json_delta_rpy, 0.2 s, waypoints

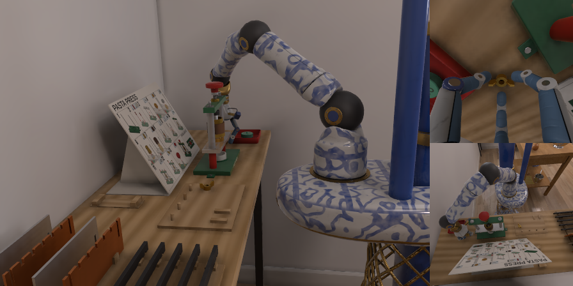R 442 -405 822, 0 0 -100, 95 31 0, 40, tips 0 -28 146, 24 14 147, -24 14 147. Base. Camera 207 1108 1273, 17 -94 -29, -99 -16 -5

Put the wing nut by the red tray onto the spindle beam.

{"arm": {"position": {"x": 0.1, "y": -0.1, "z": -6.7}, "rotation": {"roll": 0.0, "pitch": 0.0, "yaw": 0.2}, "thumb": {"thumb_x": 0.0, "thumb_y": 0.9, "thumb_z": 0.3}, "index": {"index_x": -0.3, "index_y": 0.4, "index_z": 0.2}, "middle": {"middle_x": -0.2, "middle_y": 0.3, "middle_z": 0.1}}, "base": {"forward": -0.1, "left": 0.1, "turn_left": 0.0}}
